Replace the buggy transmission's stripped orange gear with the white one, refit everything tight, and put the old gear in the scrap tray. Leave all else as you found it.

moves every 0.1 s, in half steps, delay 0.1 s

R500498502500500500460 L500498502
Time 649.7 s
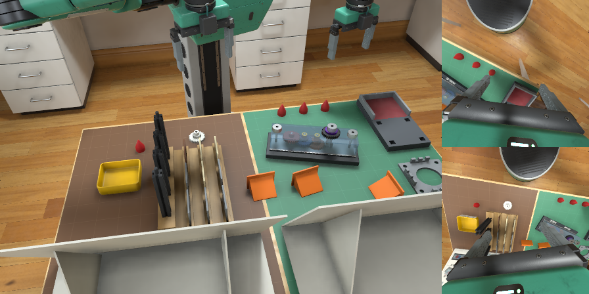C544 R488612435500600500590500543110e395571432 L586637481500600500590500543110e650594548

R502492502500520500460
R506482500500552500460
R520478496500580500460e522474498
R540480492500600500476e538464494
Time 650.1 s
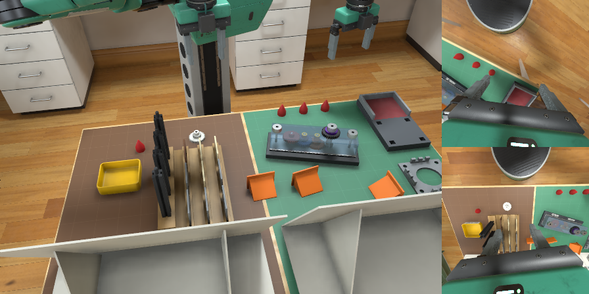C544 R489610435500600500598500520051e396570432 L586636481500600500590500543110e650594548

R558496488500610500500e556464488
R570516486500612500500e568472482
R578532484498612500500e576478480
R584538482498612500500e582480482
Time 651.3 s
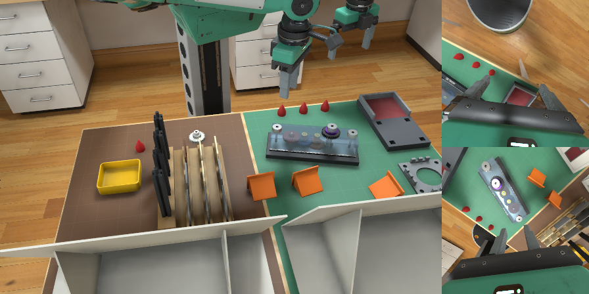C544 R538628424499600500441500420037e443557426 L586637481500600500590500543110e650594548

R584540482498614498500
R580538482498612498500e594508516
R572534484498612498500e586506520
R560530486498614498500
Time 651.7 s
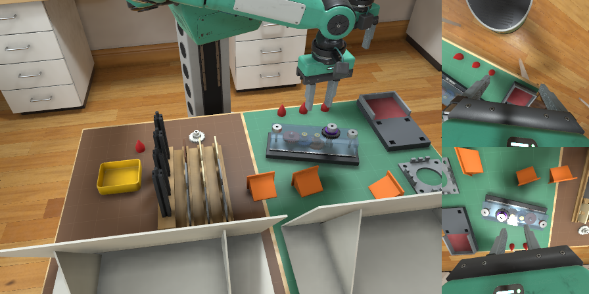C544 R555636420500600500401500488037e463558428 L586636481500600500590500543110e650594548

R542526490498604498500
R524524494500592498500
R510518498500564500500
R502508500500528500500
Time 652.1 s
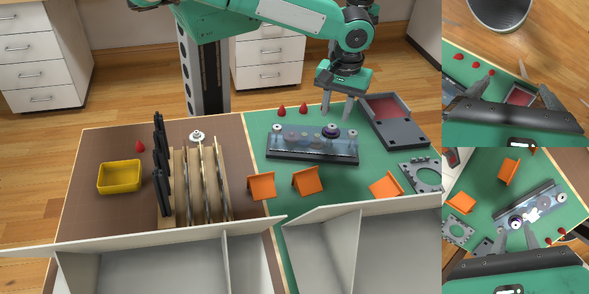C544 R563642418500600500417500555037e474559432 L586637481500600500590500543110e650594548

hold
hold
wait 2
R496496502
R494496502
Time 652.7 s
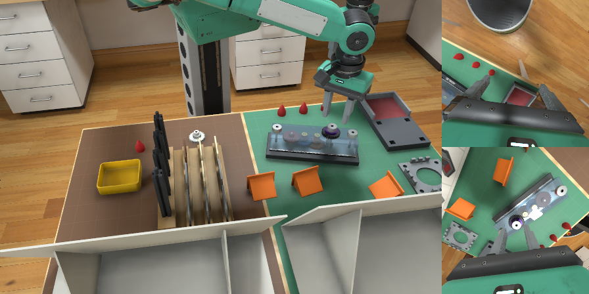C544 R564643418500600500420500560037e476559432 L586637481500600500590500543110e650594548

hold
hold
hold
R498508502
R496520502
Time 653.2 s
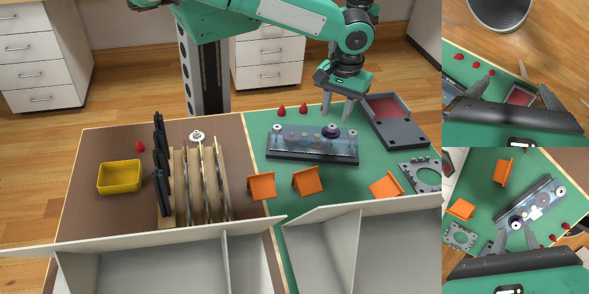C544 R563643418500600500420500560037e475559432 L586637481500600500590500543110e650594548

R496532502
R496534502
R498526502
R498516502
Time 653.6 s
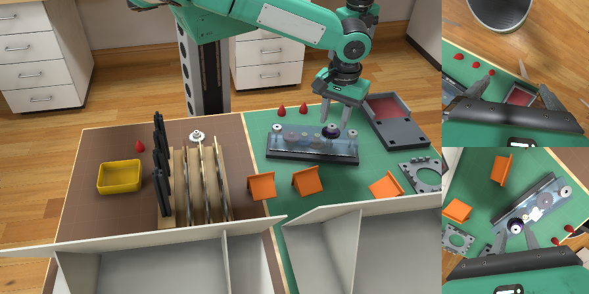C544 R563648418500600500420500560037e476562431 L586637481500600500590500543110e650594548

R496508502
hold
hold
R498498500
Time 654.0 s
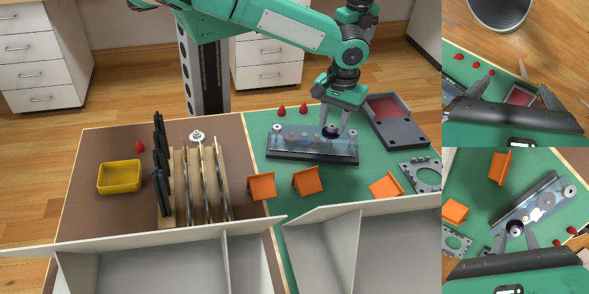C544 R563651418500600500420500560037e476563431 L586637481500600500590500543110e650594548

R498498500500502500463
hold
hold
hold
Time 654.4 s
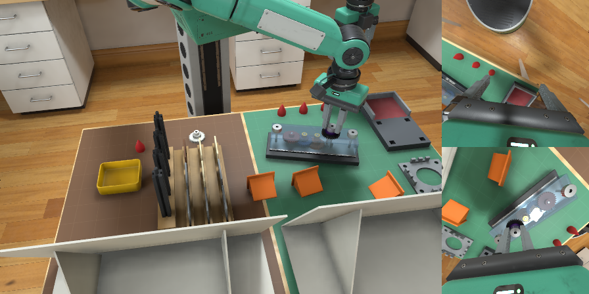C544 R563651418500600500421500561022e477563431 L586637481500600500590500543110e650594548

R498498500500476498500
R498498500500432498500
R498498500500400500500
R498498502500388500500e496524490
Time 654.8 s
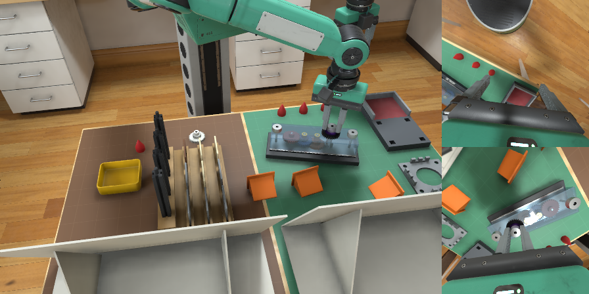C544 R563651418500600500406500534021e475564430 L586637481500600500590500543110e650594548

R498498502500388500500
R498498502500388500500
R498498502500388500500
R496498502500388500500
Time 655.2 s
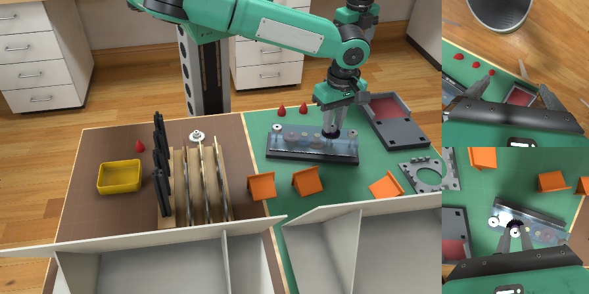C544 R563651418500600500411500455021e474569428 L586637481500600500590500543110e650594548

R496498502500388500500
R496498502500388500500
R496498502500388500500e500522494
R496498502500386500500
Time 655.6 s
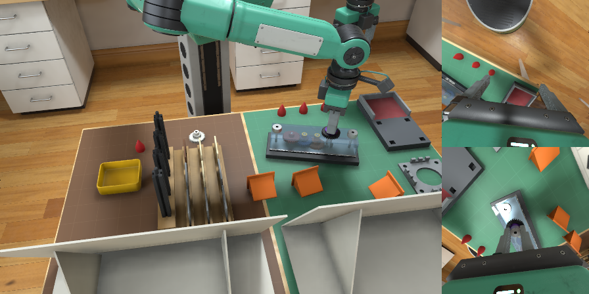C544 R563651418500600499470500405021e472574426 L586637481500600500590500543110e650594548

R496498500500386500500
R496498500500388502500
R496498500500388502500e504516498
R496498500500388500500
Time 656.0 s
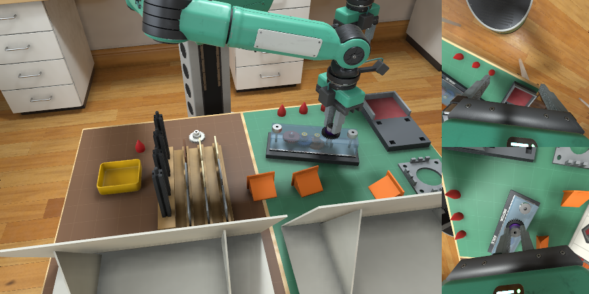C544 R563651418500600499549499413021e471578425 L586637481500600500590500543110e650594548

R496498500500388500500
R496498500500388500500
R498498500500388500500
R498498500500386502500e504514500
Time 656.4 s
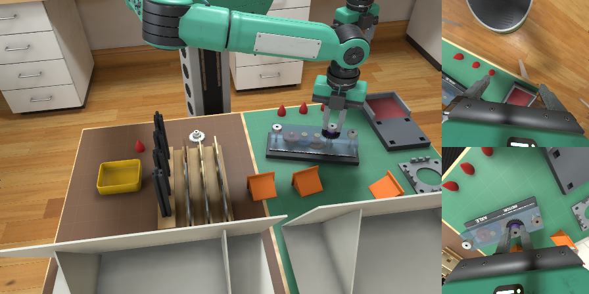C544 R563651418501600500597499475021e471581424 L586637481500600500590500543110e650594548

R498498500500386502500
R498498500500388500500
R498498500500390500500
R498498500500388500500e504508500
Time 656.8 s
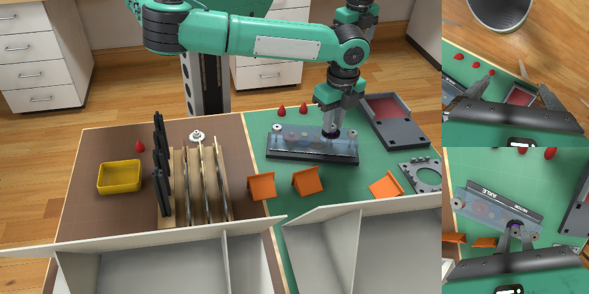C544 R563651418500600500585500553021e470583423 L586637481500600500590500543110e650594548

R498498500500410500500
R498498500500454500500
hold
hold
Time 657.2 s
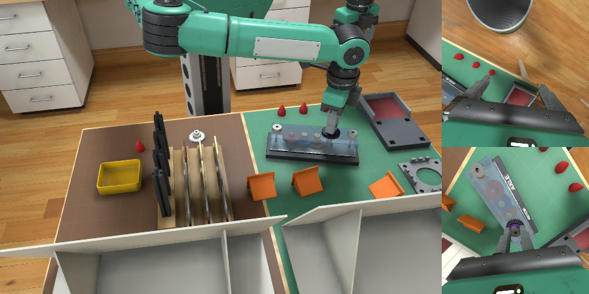C544 R563651418500600500548500588021e470584423 L586637481500600500590500543110e650594548

R498498500500506500527
R498498500500520500500
R498500502500556500500
R498500502500594500500
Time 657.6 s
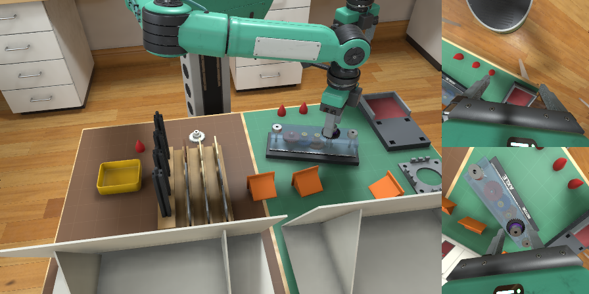C544 R563651418500600500557500582048e470584423 L586637481500600500590500543110e650594548

R498498502500612500500
R498496502500614500500
R498498502498616500500e504488504
R498498500498618500500
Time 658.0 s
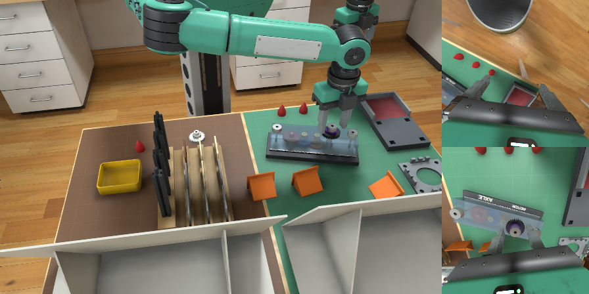C544 R563651418500600500598500517048e471583424 L586637481500600500590500543110e650594548

R498498502500616498500
R496498502500616498500e504484504
R496498500500618498500
R498496500500616500500
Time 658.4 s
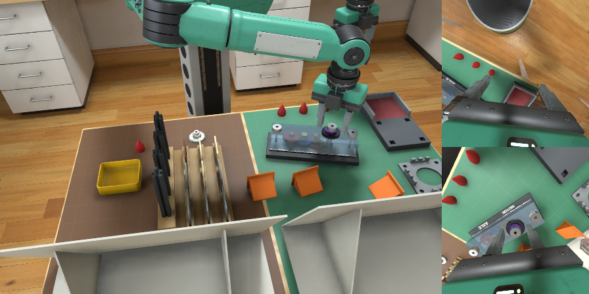C544 R563651418500600500578500438048e471580424 L586637481500600500590500543110e650594548

R498498502500616500500
R498498502500616500500
R498498502500616498500
R498498500500618498500e508484506
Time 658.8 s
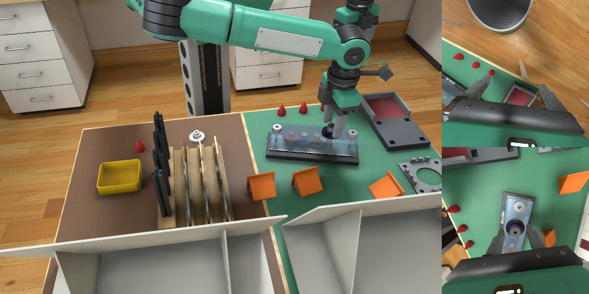C544 R563651418500600500507500400048e472576425 L586637481500600500590500543110e650594548

R498498500500618500500
R496498502500616500500
R496498502498616500500
R496498500500618500500e512478510
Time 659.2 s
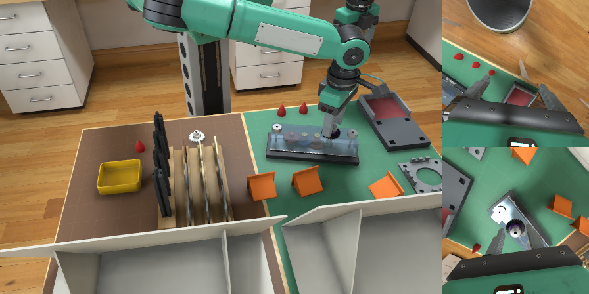C544 R563651418500600500430500428048e473573426 L586637481500600500590500543110e650594548

R498498500500616500500
R498498500500616500500
R498498502500616500500
R498498500500616500500
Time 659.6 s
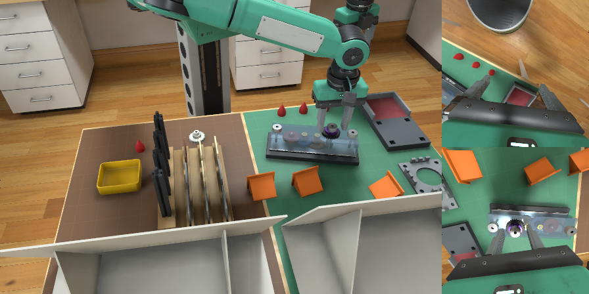C544 R563651418500600500400500504048e474568428 L586637481500600500590500543110e650594548

R498498502500616500500
R498496502498616500500
R496498502498616500500e518474518
R496498500500608500460
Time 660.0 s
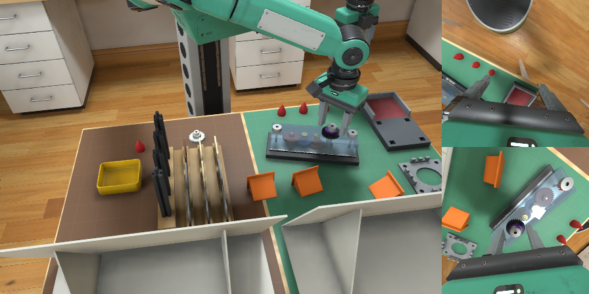C544 R563651418500600499436500577048e477563431 L586637481500600500590500543110e650594548

R498498500500564500460
R498498500500510500460
R498498502500450500477
R498498500500408498500
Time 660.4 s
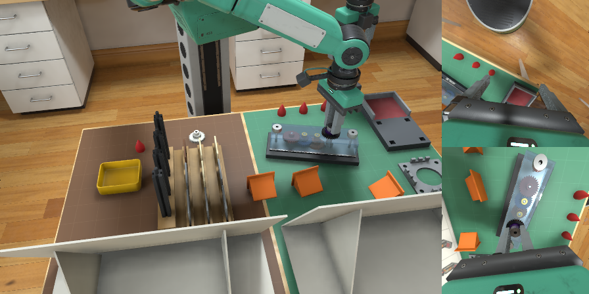C544 R563651418500600500464500593021e479559433 L586637481500600500590500543110e650594548

R498498500500388500500
R498498500500384500500
R498498500500382500500
R498498500500382500500e494528488
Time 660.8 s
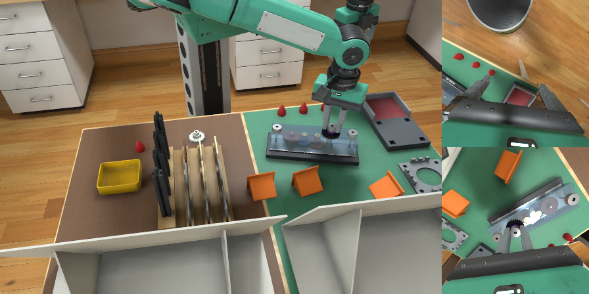C544 R563651418500600499408500539021e476564430 L586637481500600500590500543110e650594548

R498498500500382500500
R498498500502384500500
R498498500502384500500
R498498500500384500500
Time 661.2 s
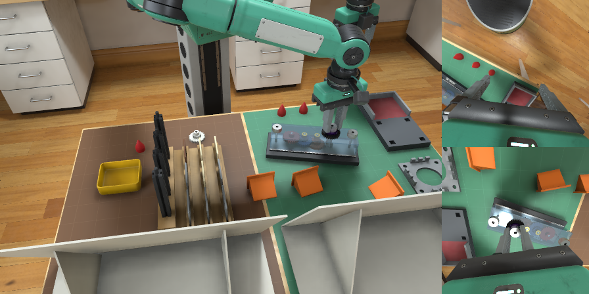C544 R563651418500600500409500458021e474570428 L586637481500600500590500543110e650594548

R498498500500384500500e498520494
R498498500500384500500
R498498500500384500500
R498498500500384500500
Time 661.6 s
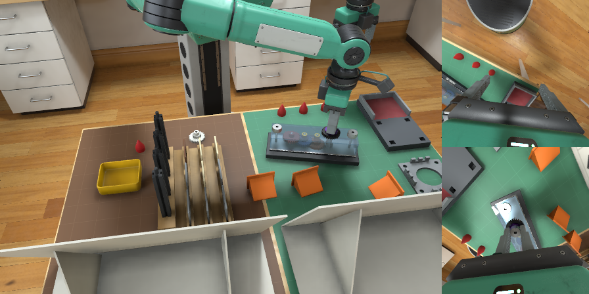C544 R563651418500600500471500404021e473574426 L586636481500600500590500543110e650594548

R498498500500384500500
R498498500500384500500
R498498500500382500500e502514498
R498498500500384500500
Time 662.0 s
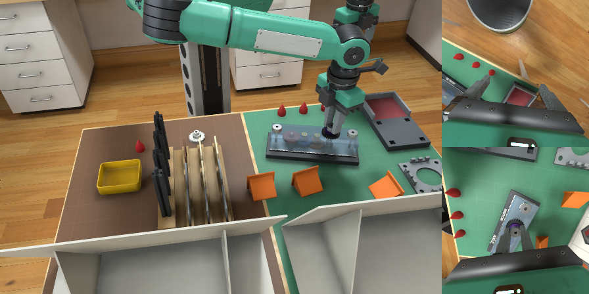C544 R563651418500600499551499414021e471578425 L586637481500600500590500543110e650594548

R498498500500384500500
R498498500500384500500
R498498500500384500500
R498498500500382500500
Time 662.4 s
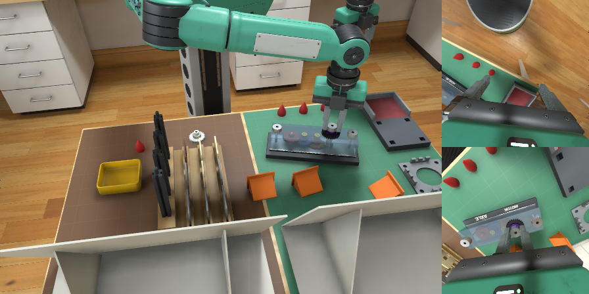C544 R563651418501600500598499481021e471581424 L586637481500600500590500543110e650594548

R498498500500384502500e504512500
R498498500500384502500
R498498500500382500500
R498498500500390500500
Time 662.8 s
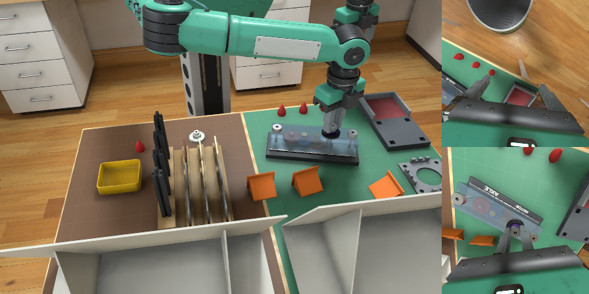C544 R563651418500600500580500560021e470583423 L586637481500600500590500543110e650594548

R498498500500430500500
hold
hold
R498498500500500500500
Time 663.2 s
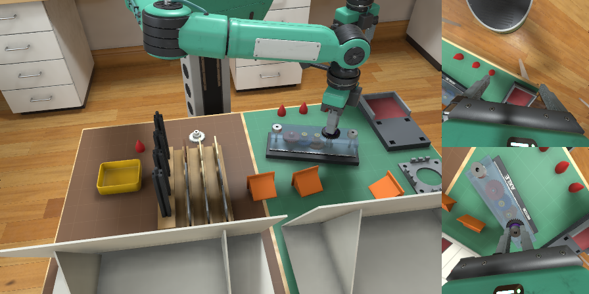C544 R563651418500600500548500587021e470585423 L586637481500600500590500543110e650594548

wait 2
R498498500500506500527
R498498500500520500500
R498498502500556500500e506490504
R498498504500592500500
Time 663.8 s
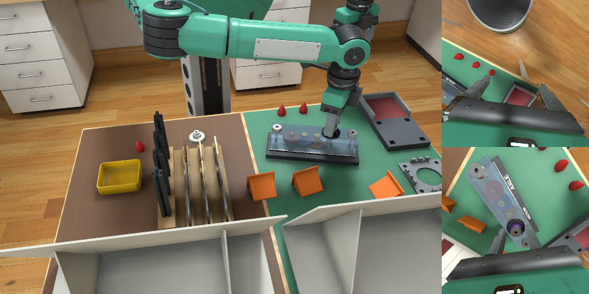C544 R563651418500600500553500585048e470585423 L586637481500600500590500543110e650594548

R498498504500612500500
R498498502500616498500
R496498500500616500500
R496498500500616500500
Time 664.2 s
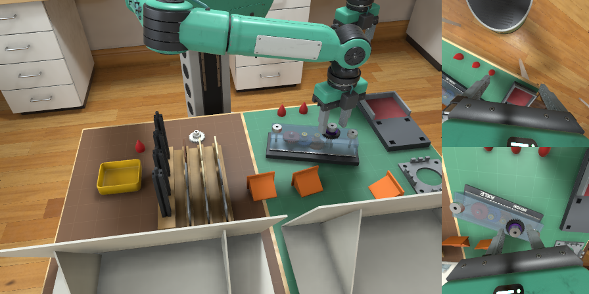C544 R563651418500600500596500527048e471583424 L586636481500600500590500543110e650595548

R498498500500616500500e506486504
R498498502498618500500
R498498502498616500500
R498498502500616498500
